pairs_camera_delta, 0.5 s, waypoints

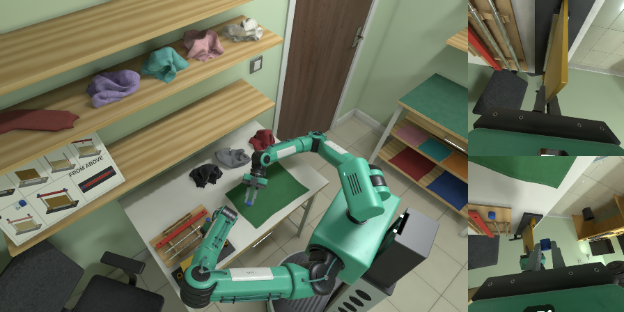R 72 211 1414, -27 96 -4, 94 25 -22, 20. L -141 411 1308, -54 78 31, 60 61 -51, 5. Base. Camera 1405, -1 -63 -77

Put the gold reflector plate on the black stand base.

R: position x=-1 y=+0 z=+1 grip=-20 | L: position x=+0 y=+6 z=+7 rotation rx=+0.0 ry=+0.4 rz=-0.7 grip=-5 | base forward=+0 left=+0 turn_left=+0.0
